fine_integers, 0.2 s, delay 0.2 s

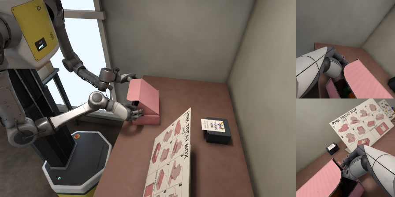R 554 -97 897, 68 55 -49, 58 -81 -10, 8, tips 16 37 135, 26 61 137, 7 60 137, -12 53 131. L 553 124 896, 77 -41 -49, -41 -90 10, 2, tips 17 -42 135, 26 -61 136, 8 -59 136, -11 -51 131. Base. Camera 631 -760 1551, -3 76 -65, 100 3 -1
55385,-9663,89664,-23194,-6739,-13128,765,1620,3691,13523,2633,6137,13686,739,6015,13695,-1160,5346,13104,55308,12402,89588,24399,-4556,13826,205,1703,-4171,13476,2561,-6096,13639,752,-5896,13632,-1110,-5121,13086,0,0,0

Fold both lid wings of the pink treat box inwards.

55330,-9576,89433,-22828,-7232,-12821,822,1612,3747,13529,2707,6191,13680,677,6053,13685,-1160,5446,13105,55525,12418,89498,24789,-3675,13953,0,1842,-5118,13195,2353,-5243,13225,641,-5103,13303,-1110,-5095,13084,0,-4,3
